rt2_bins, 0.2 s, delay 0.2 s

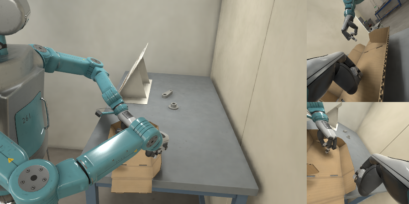R 585 -75 83, -4 21 -98, 59 79 15, 0, tips 21 44 80, 17 48 124, 6 43 75. L 499 100 15, 22 -21 -95, -70 65 -30, 0, tips 21 -45 80, 17 -48 124, 6 -44 74. Base. Camera 550 -788 618, 2 91 -42, 100 0 5

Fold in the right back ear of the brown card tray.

0 125 128 107 127 128 127 255 128 128 128 128 128 128 128 128 128 128 128 128 128 128 128 255 128 128 128 128 128 128 128 128 128 128 128 128
